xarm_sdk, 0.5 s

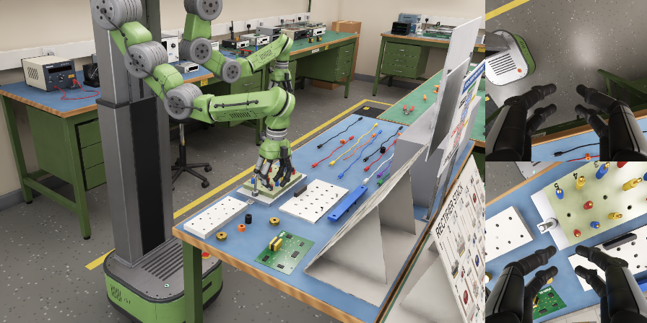R 598 -79 884, 0 1 -100, 41 91 1, 28, tips 19 -22 147, 18 22 146, -18 21 146, -18 -22 147. L 221 579 921, 0 0 -100, 36 93 0, 30, tips 18 23 146, 18 -23 147, -18 -23 147, -18 23 147. Base. Camera 1146 -1034 1472, -52 74 -43, 81 58 3
right.set_servo_cartesian([597.6, -79.4, 883.7, 179.6, -0.2, 156.0])
right.set_gripper_position(190)
right.move_thumb(18.7, -21.9, 146.6)
right.move_index(18.4, 22.2, 146.2)
right.move_middle(-18.4, 21.4, 146.4)
right.move_ring(-18.4, -21.8, 146.5)
left.set_servo_cartesian([220.5, 579.4, 920.8, -179.9, 0.2, 159.0])
left.set_gripper_position(200)
left.move_thumb(18.4, 22.7, 146.4)
left.move_index(18.4, -23.0, 146.8)
left.move_middle(-18.4, -23.0, 146.8)
left.move_ring(-18.4, 22.8, 146.8)
base.move(0.0, 0.0, 0.0)

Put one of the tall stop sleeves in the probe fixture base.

right.set_servo_cartesian([609.8, -184.8, 855.5, 179.8, 0.0, 163.2])
right.set_gripper_position(189)
right.move_thumb(18.7, -21.7, 146.6)
right.move_index(18.4, 22.5, 146.2)
right.move_middle(-18.4, 22.2, 146.3)
right.move_ring(-18.4, -22.5, 146.9)
left.set_servo_cartesian([220.1, 579.9, 920.5, -179.9, 0.2, 159.0])
left.set_gripper_position(202)
left.move_thumb(18.4, 22.8, 147.2)
left.move_index(18.4, -23.2, 147.0)
left.move_middle(-18.4, -23.2, 147.0)
left.move_ring(-18.4, 23.3, 147.0)
base.move(0.0, 0.1, 0.0)
